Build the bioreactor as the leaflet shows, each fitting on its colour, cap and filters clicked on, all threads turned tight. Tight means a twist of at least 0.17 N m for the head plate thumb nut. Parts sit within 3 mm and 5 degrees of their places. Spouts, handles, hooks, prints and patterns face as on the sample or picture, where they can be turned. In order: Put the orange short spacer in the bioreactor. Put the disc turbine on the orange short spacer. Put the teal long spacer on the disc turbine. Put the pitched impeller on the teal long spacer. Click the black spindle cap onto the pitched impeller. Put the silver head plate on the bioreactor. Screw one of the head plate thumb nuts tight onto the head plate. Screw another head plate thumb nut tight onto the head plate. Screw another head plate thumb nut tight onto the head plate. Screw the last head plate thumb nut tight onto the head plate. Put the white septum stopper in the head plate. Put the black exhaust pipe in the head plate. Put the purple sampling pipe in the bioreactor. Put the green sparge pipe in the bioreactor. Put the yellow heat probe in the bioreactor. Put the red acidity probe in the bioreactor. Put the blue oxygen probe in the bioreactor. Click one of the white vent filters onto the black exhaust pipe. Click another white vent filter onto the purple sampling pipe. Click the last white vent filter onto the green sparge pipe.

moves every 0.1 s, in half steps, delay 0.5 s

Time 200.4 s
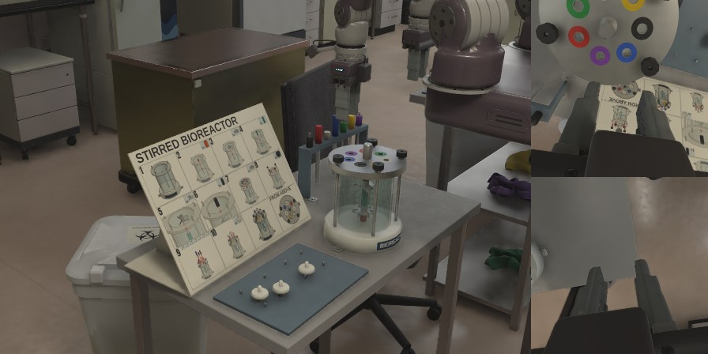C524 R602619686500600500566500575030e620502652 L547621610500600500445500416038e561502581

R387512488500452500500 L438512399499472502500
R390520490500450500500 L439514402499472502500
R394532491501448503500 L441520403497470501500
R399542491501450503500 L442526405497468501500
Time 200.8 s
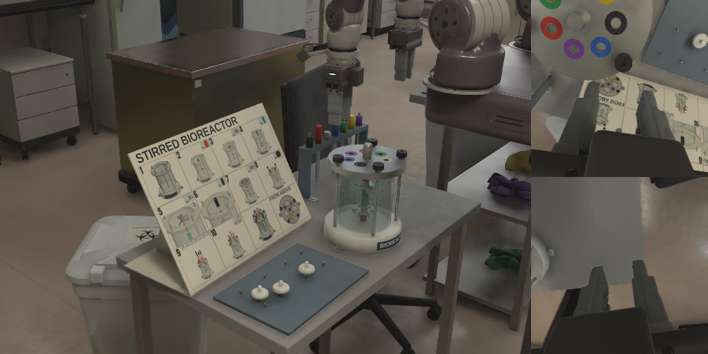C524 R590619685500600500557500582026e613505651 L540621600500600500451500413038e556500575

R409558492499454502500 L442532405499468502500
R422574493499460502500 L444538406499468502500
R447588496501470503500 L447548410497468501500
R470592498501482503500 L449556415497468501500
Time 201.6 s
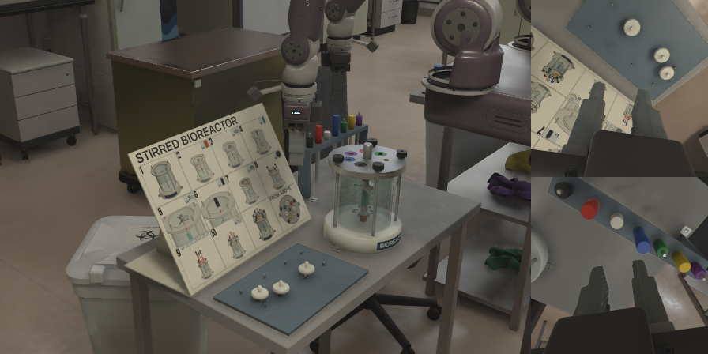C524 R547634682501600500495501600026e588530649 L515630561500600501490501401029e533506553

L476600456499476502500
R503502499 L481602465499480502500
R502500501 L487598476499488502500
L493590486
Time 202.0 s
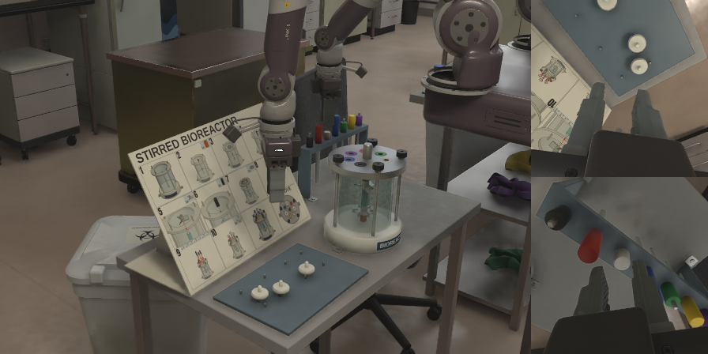C524 R543651682501600500487500599026e584546650 L505644545501600501512501401029e522519542

L499570493498498504500
L501548498
L502526501
R504498500 L502512501
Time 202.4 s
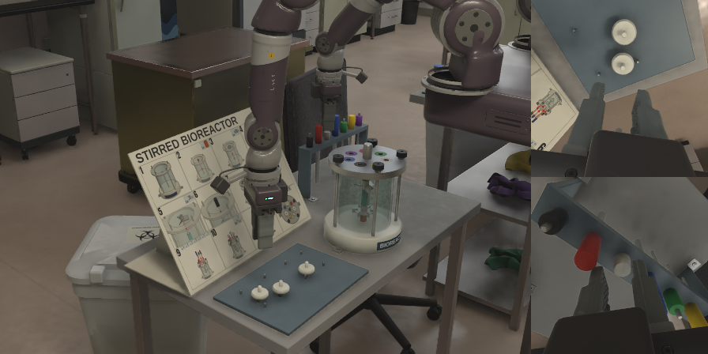C524 R543653681500600500487500599026e584548650 L499664536501600501529500404029e514539535

hold
hold
hold
hold
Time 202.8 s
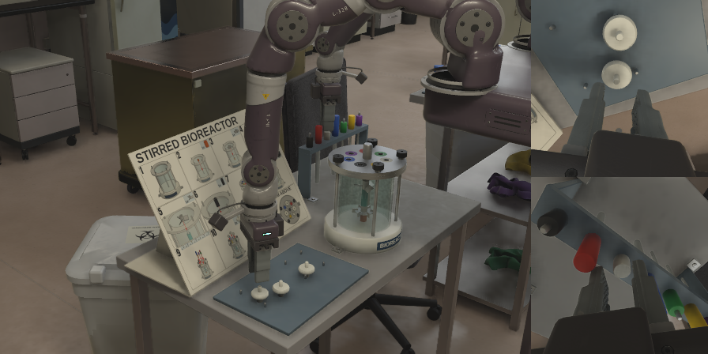C524 R543653682500600500487500599026e584548650 L498680534500600500532500405029e512554533

hold
R504498502 L503498503
R505498502
L504498502
hold
R503498499
hold
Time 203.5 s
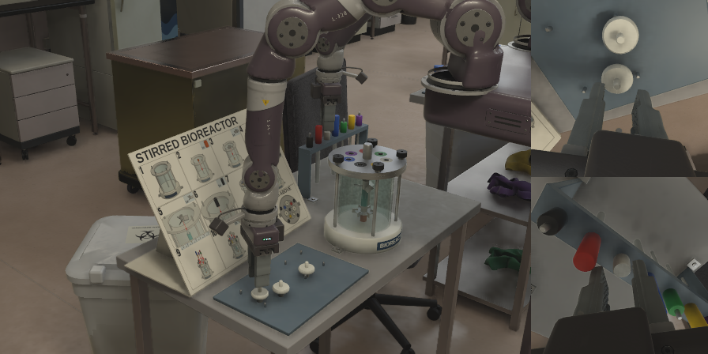C524 R543653682500600500487500599026e584548650 L498681534500600500531500405029e512555533

R503510499
R504524500
R504530500
R502526501
R502516501
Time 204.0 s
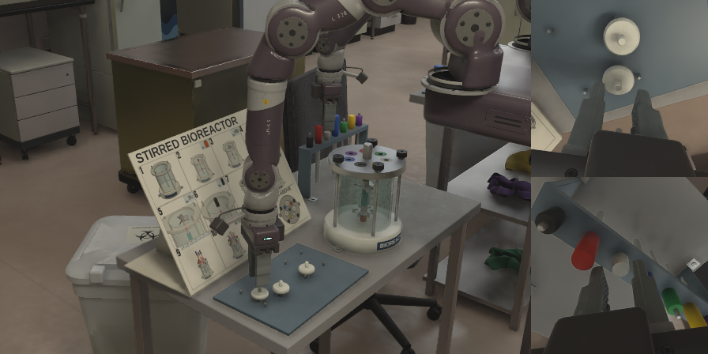C524 R543653682500600500487500599026e584548650 L498681534500600500531500405029e512556534

hold
hold
R503498499500500500474
hold
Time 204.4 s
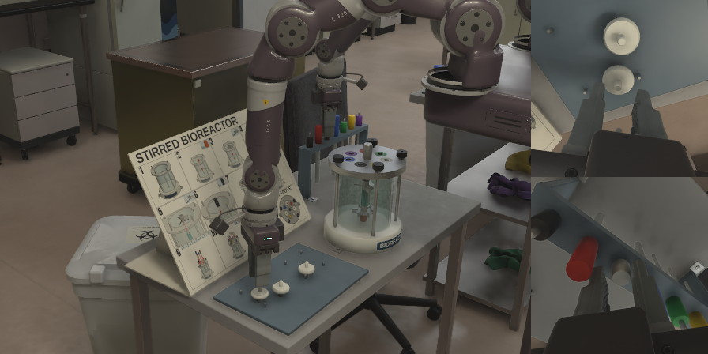C524 R544658682500600500487500599026e584552650 L498681534500600500531500405029e512556534

hold
hold
hold
hold
hold
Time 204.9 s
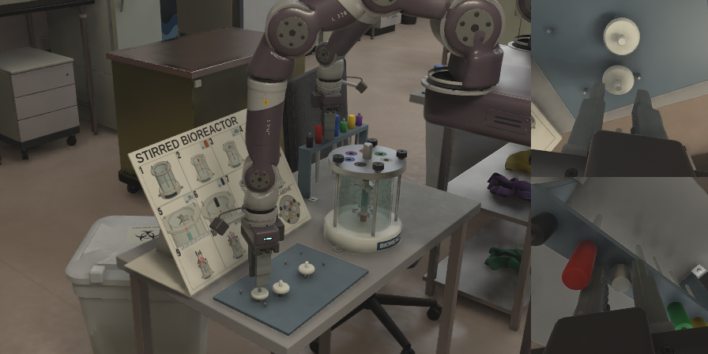C524 R543660682500600500487500599026e584555650 L498681534500600500531500405029e512556534

hold
R504484500
R504464500
R503434499
R504414495
R510408478
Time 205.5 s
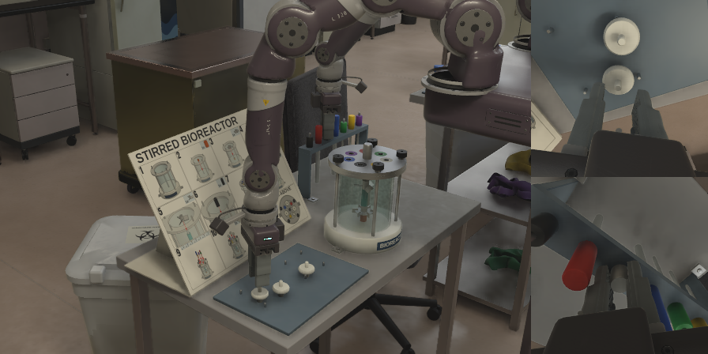C524 R543660682500600500487500599017e584555650 L498681534500600500531500405029e512556534

R521416454500504500500
R530436428500506500500
R536454406498508499500
R541470396498510499500
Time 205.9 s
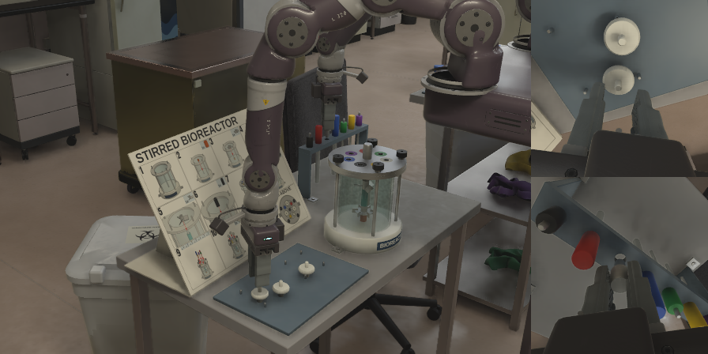C524 R543651682500600500487499599017e584548650 L498681535500600500531500405029e512556534

R542480394498512499500
R543488392498512499500
R541494391496512498500
R541496391498512499500
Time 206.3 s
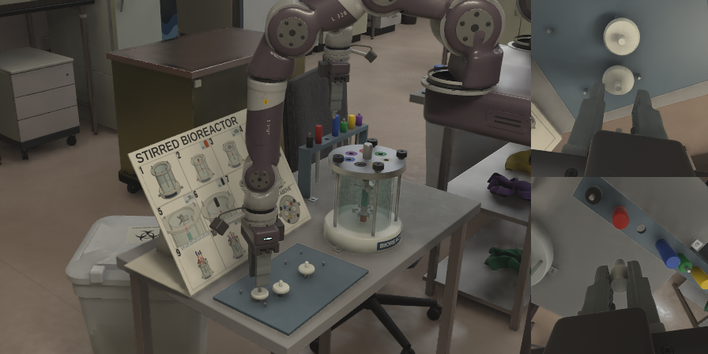C524 R547635671499600501490499599017e587528645 L498681534500600500531500405029e512556534

R543498390498512499500
R543500390498510499500
R543500392498510499500
R538504397498510499500
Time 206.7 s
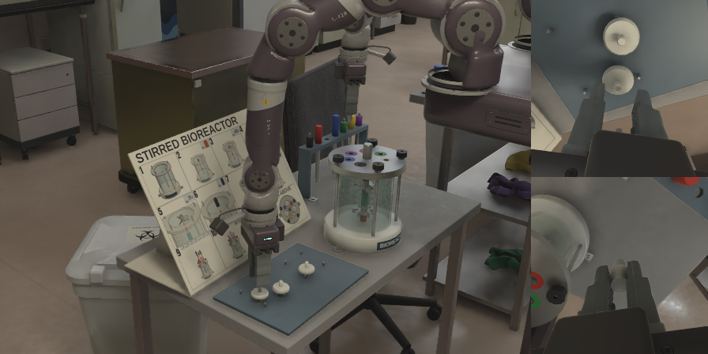C524 R555632649499600501498499600017e588515633 L498681534500600500531500405029e512556534

R537510405498508499500
R530518424
R521522448497502501500
R515518472
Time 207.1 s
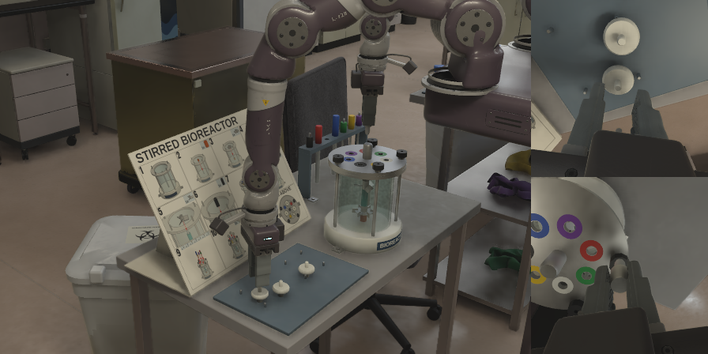C524 R562631627500600501506499600017e589510620 L498681534500600500531500405029e512556534

R507510490
R503504499
hold
R503500499
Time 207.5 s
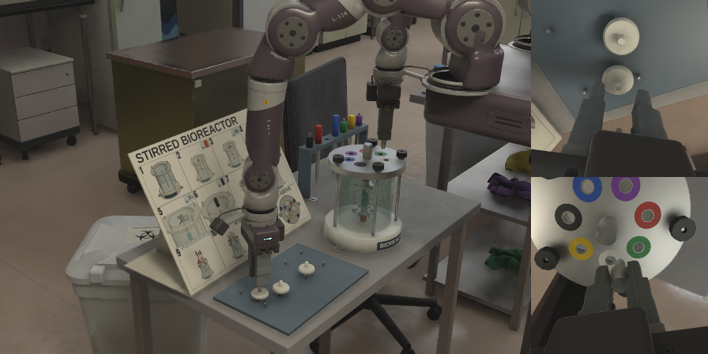C524 R568634609500600501511499599017e589509608 L498681534500600500531500405029e512556534

hold
hold
hold
R506506501
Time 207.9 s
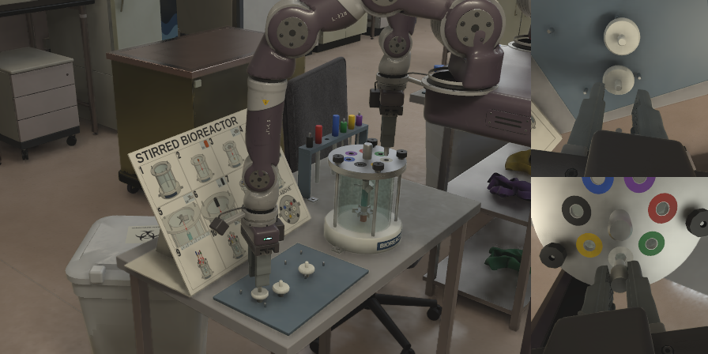C524 R569636607500600500511500599017e588511605 L498681535500600500531500405029e512556534

R506514501
R506518501
R504518502
R502520501
R503526499
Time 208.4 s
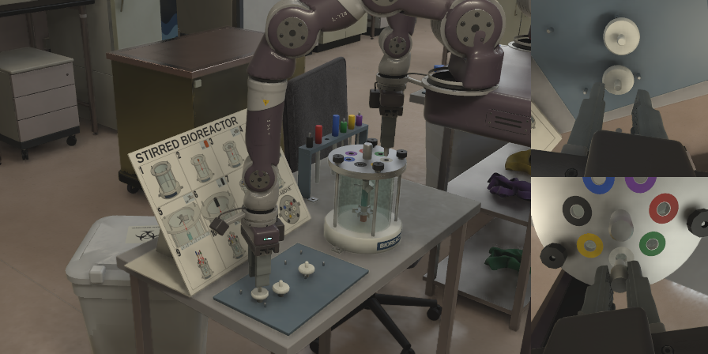C524 R569637607500600500511500599017e588511605 L498681534500600500531500405029e512556534

R504538500
R506546501
R509546500 L499498502
R509538500
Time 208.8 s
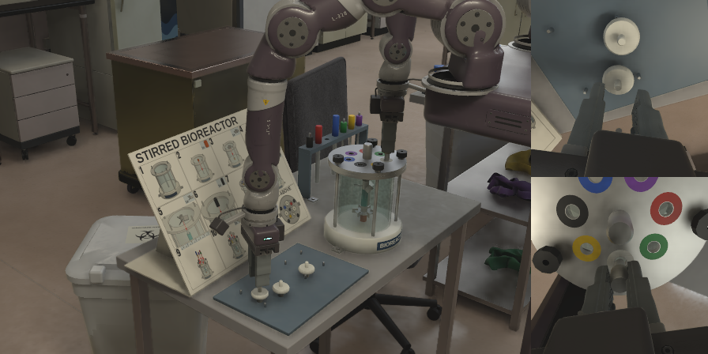C524 R570640607500600500511500599017e586514605 L498681534500600500531500405029e512556534

hold
hold
hold
hold
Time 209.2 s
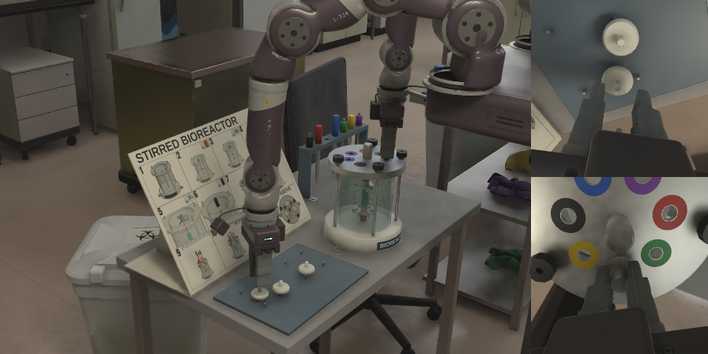C524 R570644607499600500511500599017e584517606 L498681534500600500531500405029e512556534

R505516498
R503504499499500497510
R503502499499500497507
hold
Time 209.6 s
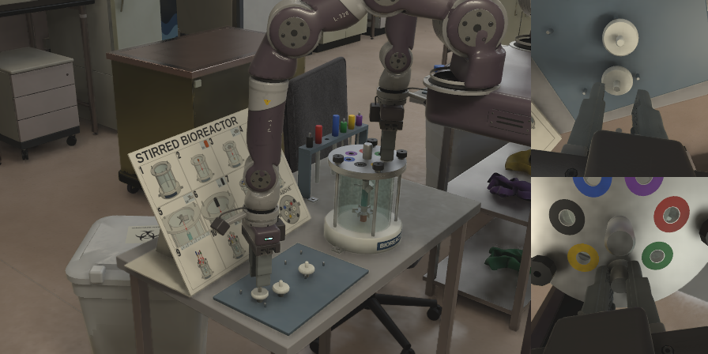C524 R570645607499600500511500599017e584518606 L498681534500600500531500405029e512556534

R503496499
R504496500
hold
hold
